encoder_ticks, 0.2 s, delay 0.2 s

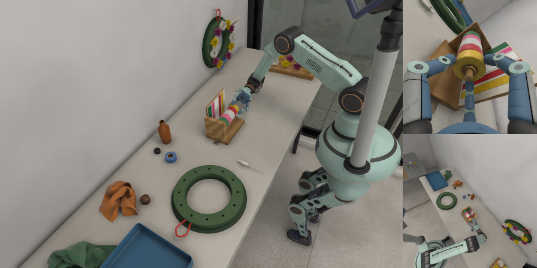R joints 18 57 90 74 95 -90, 494 75 945, 3 100 -8, 91 1 42, 53, tips 0 -35 147, 30 17 146, -30 17 146. Torso joints 285. Base. Camera 11 1026 1805, 43 -57 -69, -85 -53 -9
2257,2701,3069,2890,3131,1019,53,0,-35,147,30,17,146,-30,17,146,285,0,0,2048

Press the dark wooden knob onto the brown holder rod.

2256,2701,3069,2891,3130,1019,66,0,-42,147,36,20,146,-35,21,146,285,0,0,2048
